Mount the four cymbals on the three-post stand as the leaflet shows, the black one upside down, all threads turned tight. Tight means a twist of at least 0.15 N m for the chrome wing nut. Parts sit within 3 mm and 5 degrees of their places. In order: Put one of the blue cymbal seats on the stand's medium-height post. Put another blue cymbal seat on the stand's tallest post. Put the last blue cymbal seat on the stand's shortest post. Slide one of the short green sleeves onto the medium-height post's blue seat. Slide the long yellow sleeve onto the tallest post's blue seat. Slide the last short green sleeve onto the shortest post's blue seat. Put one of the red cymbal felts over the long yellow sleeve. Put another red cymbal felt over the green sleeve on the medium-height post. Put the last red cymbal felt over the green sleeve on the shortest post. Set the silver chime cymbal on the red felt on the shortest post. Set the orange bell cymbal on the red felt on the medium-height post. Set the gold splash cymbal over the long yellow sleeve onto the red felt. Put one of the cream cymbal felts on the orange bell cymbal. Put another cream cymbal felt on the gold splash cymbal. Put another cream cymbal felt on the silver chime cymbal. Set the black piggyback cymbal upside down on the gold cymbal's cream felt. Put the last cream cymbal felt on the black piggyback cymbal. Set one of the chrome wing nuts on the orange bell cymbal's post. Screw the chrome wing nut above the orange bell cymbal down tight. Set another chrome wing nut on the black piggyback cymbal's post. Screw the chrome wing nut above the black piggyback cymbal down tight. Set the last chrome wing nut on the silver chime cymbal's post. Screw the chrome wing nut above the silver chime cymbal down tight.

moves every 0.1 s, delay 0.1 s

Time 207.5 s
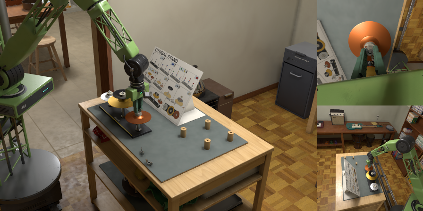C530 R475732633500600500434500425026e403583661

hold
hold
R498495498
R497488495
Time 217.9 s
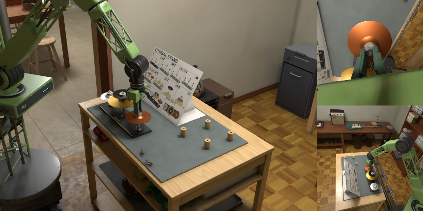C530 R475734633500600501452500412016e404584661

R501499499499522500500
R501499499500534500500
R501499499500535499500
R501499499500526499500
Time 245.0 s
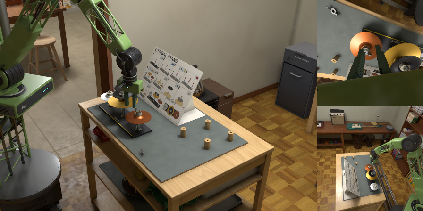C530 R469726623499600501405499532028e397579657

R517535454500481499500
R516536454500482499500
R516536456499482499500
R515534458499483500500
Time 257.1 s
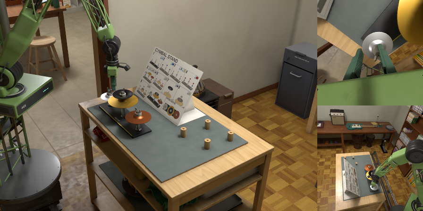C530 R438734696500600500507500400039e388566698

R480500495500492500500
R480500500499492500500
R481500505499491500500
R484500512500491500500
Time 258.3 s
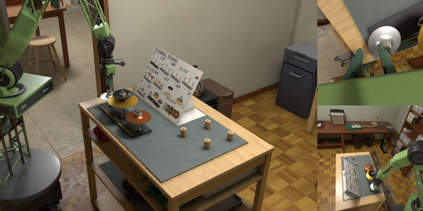C530 R434734703500600500546500411039e387565703

R506500482500492500500
R497500482500491500500
R488500484500491499500
R483500486500491499500
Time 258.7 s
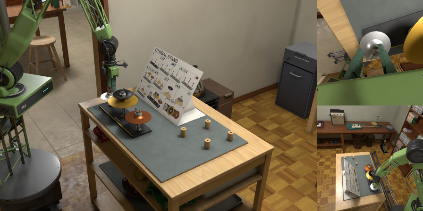C530 R435734696500600500557500418039e387565698

R482500488499492500500
R482500495499492501500
R481500505500491500500
R485500512500491500500
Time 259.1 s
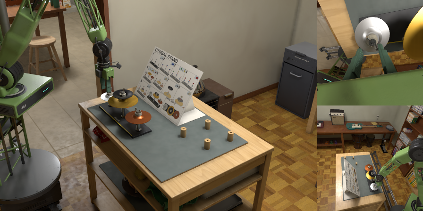C530 R427734693500600500567500426040e384563696

R491500516500492501500
R500501516500492501500
R506501514500491500500
R511500513500491500500
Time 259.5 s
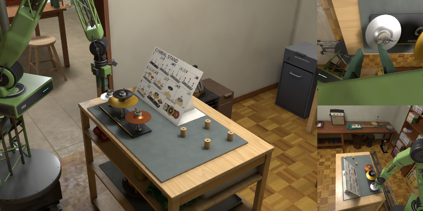C530 R424734698500600500575500434040e383563700

R514500511500491500500
R517500503500491500500
R517500493501491500500
R512500485501492500500
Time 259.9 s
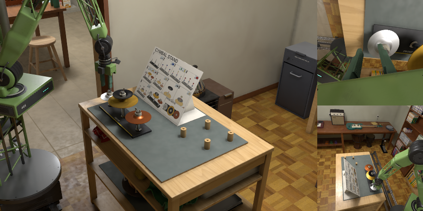C530 R431734702500600500585500447039e386565702

R505501481500492500500
R499500480500491499500
R494500481500491499500
R489500483499491500500
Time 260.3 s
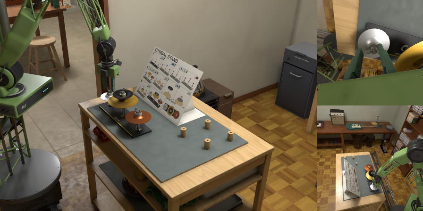C530 R433734694500600501591500459040e386565696

R485500486499491500500
R482500494500492500500
R481500502500492500500
R485500510500491500500
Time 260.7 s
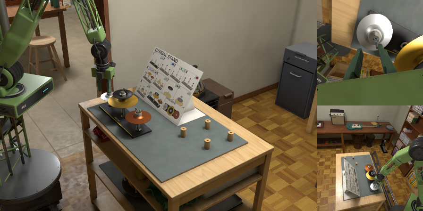C530 R426734689500600500596500471040e384563694

R493500515500491500500
R499501517500492501500
R502501517500492501500
R508500514500491500500
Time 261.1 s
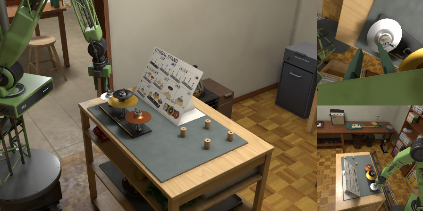C530 R423735696500600500599500484039e383563699

R514500510500491500500
R518500502500491500500
R519500495500491500500
R514500487500492500500
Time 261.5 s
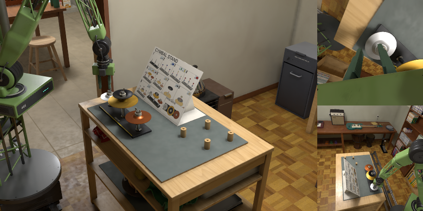C530 R429735698500600500600500498039e386565700

R508500482500491499494
R503500486500488499500
R503500495500484500489
R504501500500479500500
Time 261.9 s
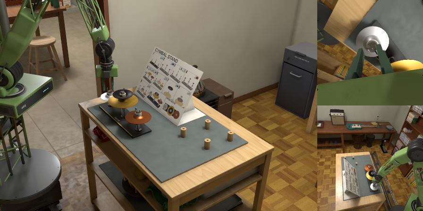C530 R433735693500600500599500515031e387565696

R504502500500476500500
R503501500500483500500
hold
hold
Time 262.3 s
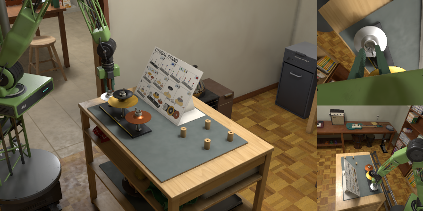C530 R434735693500600500591500542026e388566696

hold
R500505500
R499509500
R500509500
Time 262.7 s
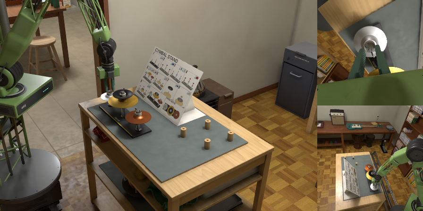C530 R434736693500600500591500541026e389566696

R500504500
hold
hold
R500500500500500500483
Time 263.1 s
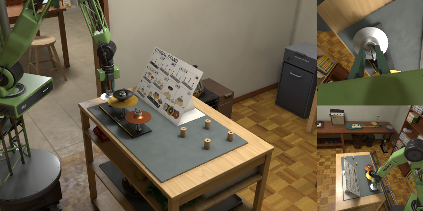C530 R434738693500600500591500541026e391568696

hold
hold
hold
R500500500500502500500
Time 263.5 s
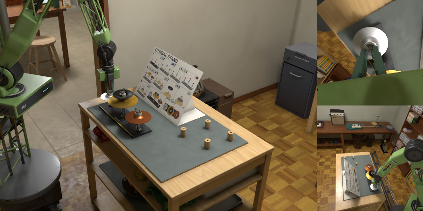C530 R434738693500600500591500541016e391568696

R500500500500516500500
R500500500500532500500
R500500500500538500500
R500500500500539500500
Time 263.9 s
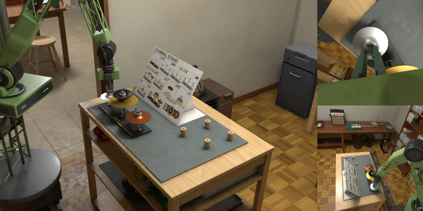C530 R434738693500600500600500503016e391568696

R500500500500539500500
R500500500500539500500
R500500500500539500500
R500500500500539500500
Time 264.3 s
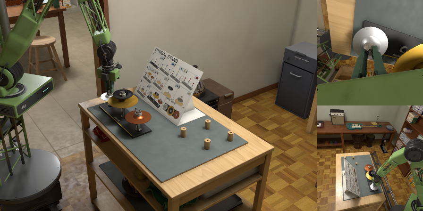C530 R434738693500600500584500446016e391568696

R500500500500540500500
R500500500500540500500
R500500500500540500500
R500500500500540500500
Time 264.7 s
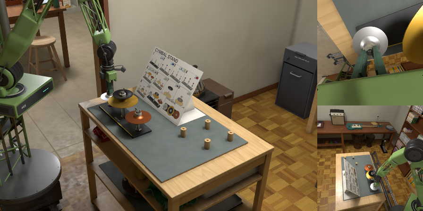C530 R434738693500600500545500411017e391568696

R500500500500534500500
R500500500500500500500
hold
hold
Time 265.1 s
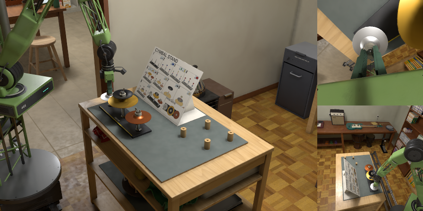C530 R434738693500600500524500403017e391568696

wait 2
R500500500500501500500
R500500500500507500500
R500500500500512500500
R500500500500509500500
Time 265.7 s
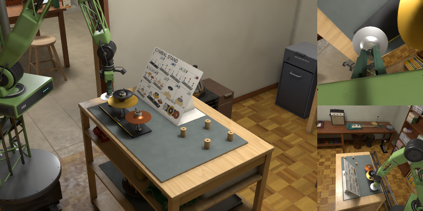C530 R434738693500600500517500401017e391568696

hold
R500500500500503500500
hold
hold
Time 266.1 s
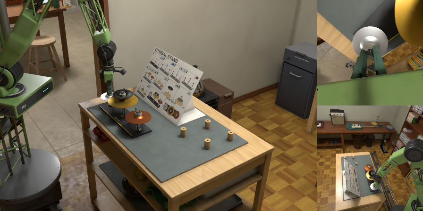C530 R434738693500600500514500401017e391568696

R500500500500502500511
hold
R500500500500501500500
hold
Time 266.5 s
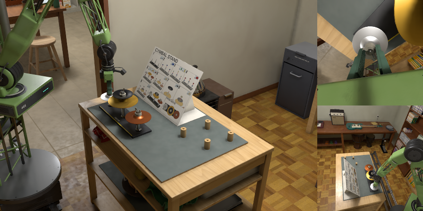C530 R434738693500600500513500401028e391568696

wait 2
R500490500
R499479500500500500531
R494465501
R487457502
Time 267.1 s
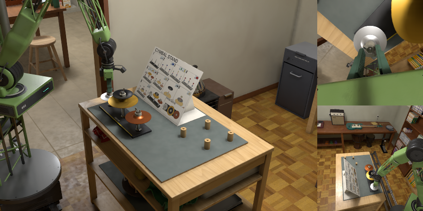C530 R434732693500600500513500401034e382562697

R474453503
R465455503
R464459504
R467463504
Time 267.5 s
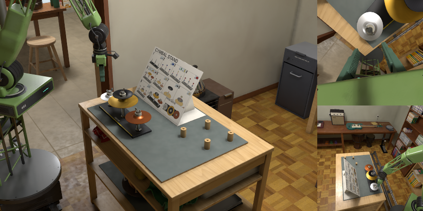C530 R424714694500600500513500401059e362553698

R475473503
R483482501
R493492500
R498498500
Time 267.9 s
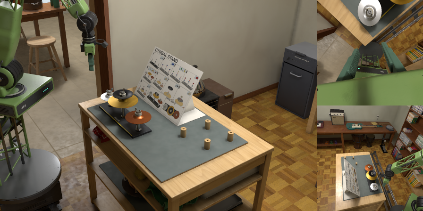C530 R412701695500600500513500401059e342546700

hold
hold
hold
hold
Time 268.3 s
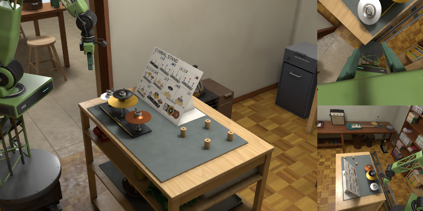C530 R412701695500600500513500401059e342546700

hold
hold
hold
hold
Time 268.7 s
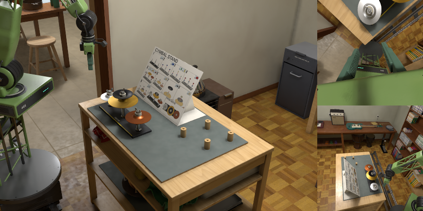C530 R412701695500600500513500401059e342546700

hold
hold
hold
hold
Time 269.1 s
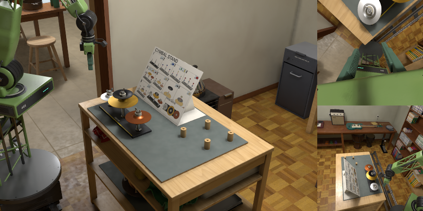C530 R412701695500600500513500401059e342546700

done
